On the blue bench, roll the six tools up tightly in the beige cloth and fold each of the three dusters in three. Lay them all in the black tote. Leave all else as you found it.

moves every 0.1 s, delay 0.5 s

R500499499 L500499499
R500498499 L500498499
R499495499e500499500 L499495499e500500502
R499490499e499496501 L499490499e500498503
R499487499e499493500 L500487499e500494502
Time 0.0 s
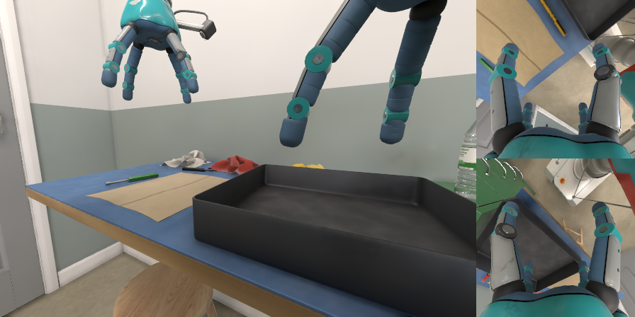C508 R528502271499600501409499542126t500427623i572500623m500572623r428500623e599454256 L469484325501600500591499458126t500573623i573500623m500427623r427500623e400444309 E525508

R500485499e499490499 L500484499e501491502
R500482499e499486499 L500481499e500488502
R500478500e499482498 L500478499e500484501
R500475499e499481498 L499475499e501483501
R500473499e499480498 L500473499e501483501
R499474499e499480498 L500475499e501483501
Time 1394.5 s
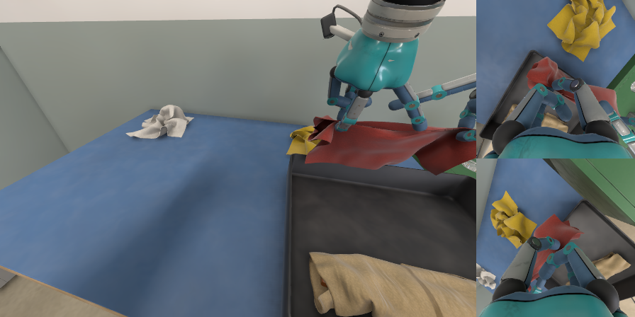C536 R583535313506594533466534412000t500500617i482500579m500512625r398500603e631478246 L538533321506594533534467588000t500502619i483500579m500488625r402500606e463476302 E511535

hold
hold
hold
hold
E492502
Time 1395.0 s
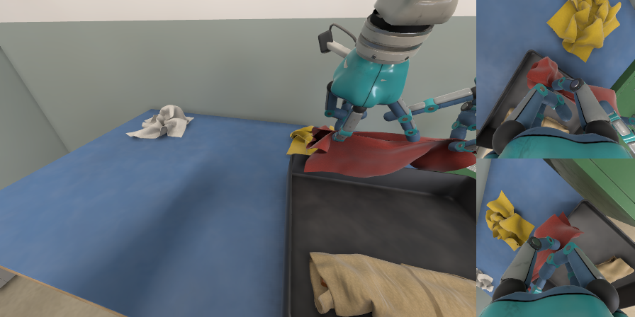C536 R583537313506594534466534412000t500500617i482500579m500512625r398500603e631479246 L538536321506594533534467588000t500502619i483500579m500488625r402500606e463478302 E511535

E468507
E435514
E405519
R500499499 E389522
E393521
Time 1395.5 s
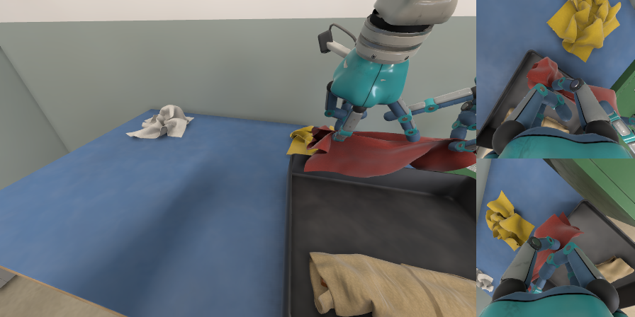C536 R583537313506594534466534412000t500500617i482500579m500512625r398500603e631479246 L538536321506594533534467588000t500502619i483500579m500488625r402500606e463478302 E511535

E416517
E450510
hold
hold
hold
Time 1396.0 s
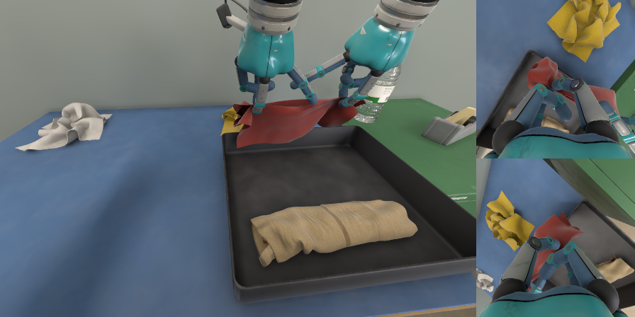C540 R553534338495594534497534406000t500500617i482500579m500512625r398500603e620477290 L508533331495594534504467594000t500502619i483500579m500488625r402500606e444475288 E484541

hold
hold
hold
R502499496 L501499496
R504499492 L503499492
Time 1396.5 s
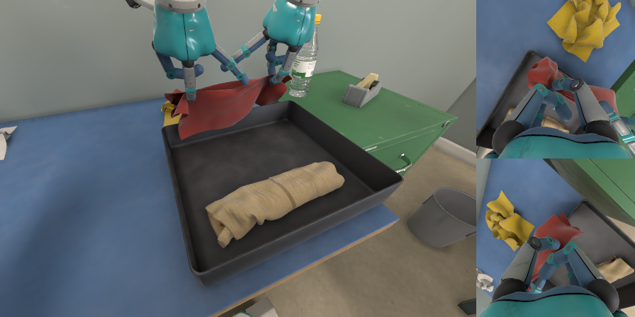C543 R521533349485594531524534409000t500500617i482500579m500512625r398500603e600476323 L481532329485594531476467591000t500502619i483500579m500488625r402500606e432474269 E474543

R506499489 L505500489
R507500487 L506501486
R507503486 L506503486499500500500
R507505487499501499500 L506506486
R506507488498501499500 L506508487498500499500
R505510489498500499500 L505509489497500499500
R505511490497500499500 L505511490497500499500
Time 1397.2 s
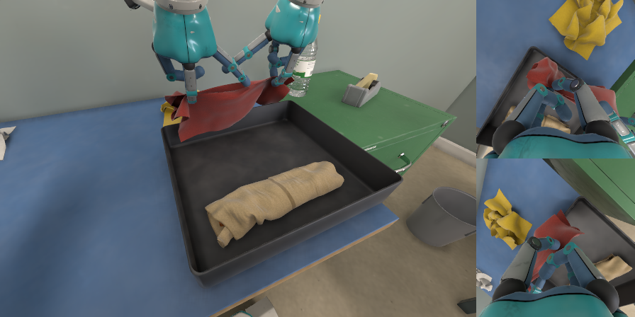C543 R523534345485594531525534409000t500500617i482500579m500512625r398500603e602476322 L482533326485594531476466591000t500502619i483500579m500488625r402500606e431475269 E474543

R504512491497500499500 L504512491498500499500
R503512493498500499500 L503512492498500499500
R503512493498500499500 L503512493498500498500
R503512494498500499500 L503512494498500498500
R503510495498500499500 L502510494498500499500
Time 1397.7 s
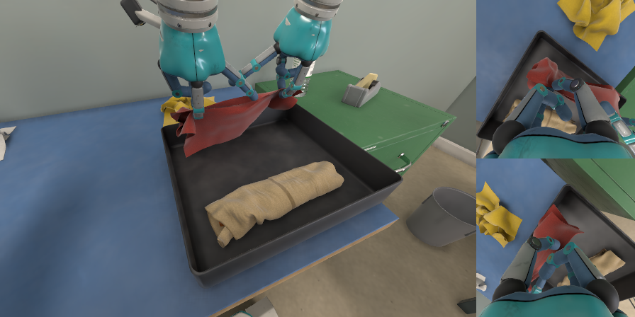C543 R526538339487595528524531408000t500500617i482500579m500512625r398500603e604478321 L485537319486595527475470592000t500502619i483500579m500488625r402500606e431478268 E474543

R502508496 L501507495498500500500
R502505497499500499500 L501505497
R501502498 L501502498
hold
hold
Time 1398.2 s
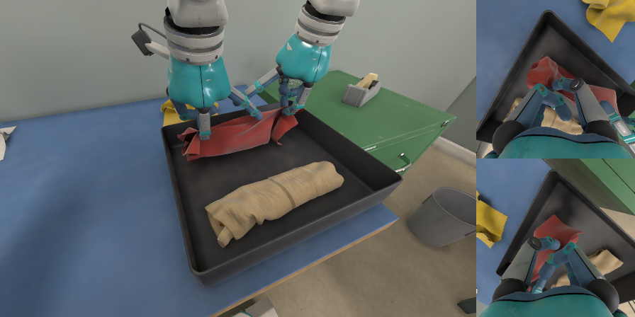C543 R528546335489597523525526407000t500500617i482500579m500512625r398500603e604481320 L487545315489597523475475593000t500502619i483500579m500488625r402500606e431482268 E474543

hold
hold
hold
hold
R501501498 L501501498
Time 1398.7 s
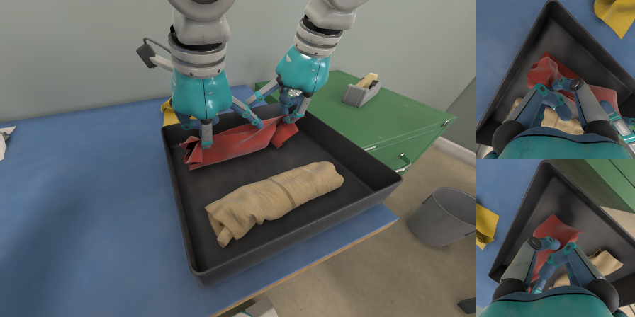C543 R528548334490597522525524406000t500500617i482500579m500512625r398500603e604482320 L487547315489597522475476594000t500502619i483500579m500488625r402500606e431483268 E474543

R502503497499500500500 L502504496499500499500
R503506494498500499500 L503507494498500499500
R504508493498500499500 L503508493498500499500
R504509493498500499500 L503508493498500499500
R503508494 L503507493
R502506495499500500500 L502506495499500499500
R502503496499500500500 L501504496
R501501498 L500501498499500500500
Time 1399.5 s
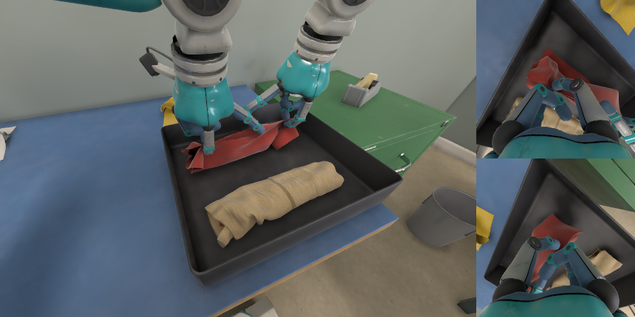C543 R529551332490597520525522406000t500500617i482500579m500512625r398500603e604484320 L488550313490598520474478594000t500502619i483500579m500488625r402500606e432485267 E474543

hold
hold
hold
hold
R501498500 L502500499
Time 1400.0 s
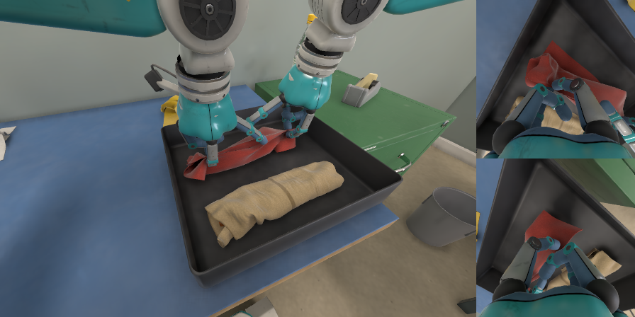C543 R530555330491598518525520405000t500500617i482500579m500512625r398500603e604485319 L489554310492598518474481595000t500502619i483500579m500488625r402500606e432488267 E474543

L505501499
R501498500 L507503500
R502498500499499499500 L509503501
L509503502499500499500
R501498500499500500500 L509503502
R501498500499500500500 L510504501498500499500
R502498500499500499500 L509505501
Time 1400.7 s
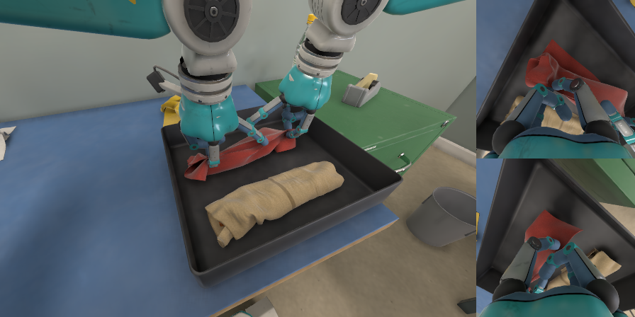C543 R530554330491598518525520405000t500500617i482500579m500512625r398500603e605485319 L491554310491598518474481595000t500502619i483500579m500488625r402500606e434488267 E474543

R502498500498500499500 L508504501499500499500
R501498500498500499500 L506504501
L505503501499500500500
R500499499499500500500 L504502501
hold
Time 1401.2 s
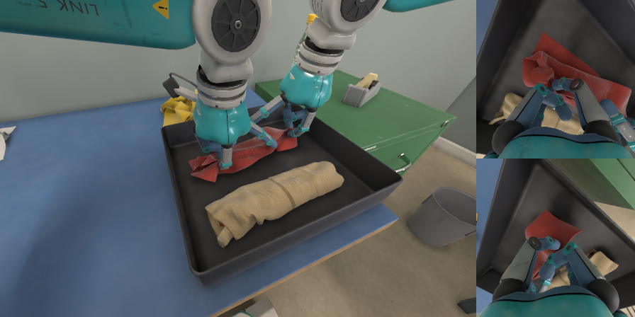C543 R531554330492598516526518405000t500500617i482500579m500512625r398500603e605484319 L496557311493599515474484595000t500502619i483500579m500488625r402500606e440490267 E474543

hold
hold
R501499500
R500500499 L500498499
R499501498 L499499498
